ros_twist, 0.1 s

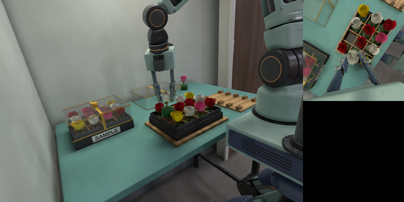R 330 213 154, 17 -16 -97, -70 -71 -1, 37. Base. Camera -174 558 371, 82 -45 -35, -52 -84 -12

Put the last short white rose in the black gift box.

twist: {linear: {x: -0.003, y: -0.004, z: -0.126}, angular: {x: 0.00, y: 0.00, z: 0.00}}
gripper: {position: 0.037}
cmd_vel: {linear: {x: 0.000, y: 0.000}, angular: {z: 0.00}}
